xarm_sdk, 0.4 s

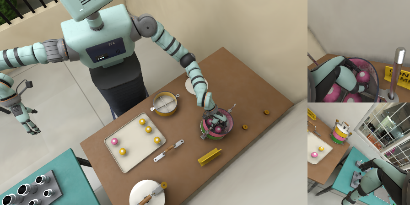R 367 -389 333, 0 0 -100, 100 0 0, 81, tips 13 -10 103, 18 89 104, 3 90 105. L 651 409 97, 45 -22 -86, -43 -90 0, 19, tips 13 -17 104, 13 -61 105, 6 -37 56. Base. Camera 794 34 1020, -41 11 -90, 36 93 -6
right.set_servo_cartesian([366.7, -389.3, 333.5, 179.9, 0.0, 90.1])
right.set_gripper_position(850)
right.move_thumb(12.6, -10.3, 103.3)
right.move_index(17.8, 89.0, 104.3)
right.move_middle(3.4, 89.6, 105.3)
left.set_servo_cartesian([651.2, 408.8, 97.3, -179.9, -30.2, -25.5])
left.set_gripper_position(201)
left.move_thumb(13.2, -17.2, 104.1)
left.move_index(13.4, -60.7, 105.2)
left.move_middle(5.6, -37.0, 55.7)
base.move(0.0, 0.0, 0.0)

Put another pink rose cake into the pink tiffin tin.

right.set_servo_cartesian([366.5, -389.4, 333.5, 180.0, -0.1, 90.1])
left.set_servo_cartesian([651.3, 409.0, 97.6, -179.9, -30.2, -25.5])
left.set_gripper_position(279)
left.move_thumb(13.0, -11.7, 104.2)
left.move_index(13.3, -65.7, 105.3)
left.move_middle(5.6, -37.0, 55.6)
base.move(-0.1, 0.1, 0.0)
